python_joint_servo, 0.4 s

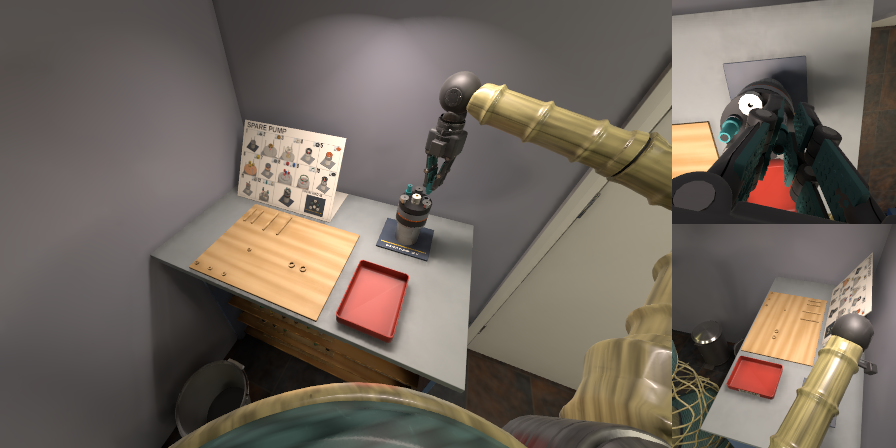R joints 104 69 87 107 -82 -99 96, 677 -436 1113, -1 0 -100, -85 -53 1, 12. Torso joints 668. Base. Head -13 43. Camera 131 -20 1522, 71 -16 -68, -23 -97 0
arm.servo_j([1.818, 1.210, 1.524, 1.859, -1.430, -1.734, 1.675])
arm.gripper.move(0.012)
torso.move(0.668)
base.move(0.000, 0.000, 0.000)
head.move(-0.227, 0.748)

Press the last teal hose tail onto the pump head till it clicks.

arm.servo_j([1.804, 1.213, 1.506, 1.867, -1.444, -1.704, 1.674])
arm.gripper.move(0.006)
